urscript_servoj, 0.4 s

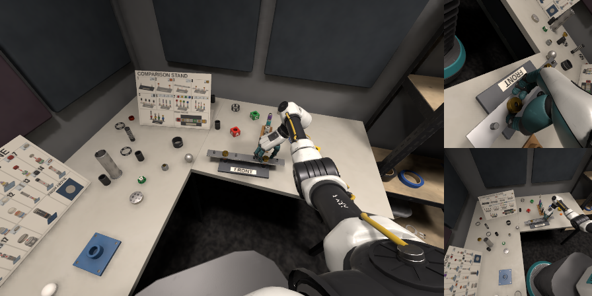R joints 44 27 45 55 -99 -100, 504 -380 82, 0 0 -100, 9 100 0, 37, tips 15 21 124, 24 72 125, 6 72 125, -10 41 66, -22 39 60. Torso joints 435. Base. Head -18 48. Camera 68 -29 736, 63 -20 -75, -31 -95 0
servoj([0.7638, 0.4639, 0.7904, 0.9659, -1.7327, -1.7401])
rq_move(158)
set_thumb([0.015, 0.021, 0.124])
set_index([0.024, 0.072, 0.125])
set_middle([0.006, 0.072, 0.125])
set_ring([-0.010, 0.041, 0.066])
set_little([-0.022, 0.039, 0.060])
set_torso([0.435])
set_base([0.000, 0.000, 0.0000])
set_head([-0.3147, 0.8388])

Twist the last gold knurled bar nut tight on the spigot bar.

servoj([0.7649, 0.4629, 0.7894, 0.9636, -1.7311, -1.7366])
rq_move(182)
set_thumb([0.015, 0.025, 0.124])
set_index([0.024, 0.068, 0.125])
set_middle([0.006, 0.066, 0.125])
set_little([-0.021, 0.039, 0.060])
set_base([0.000, 0.000, 0.0002])
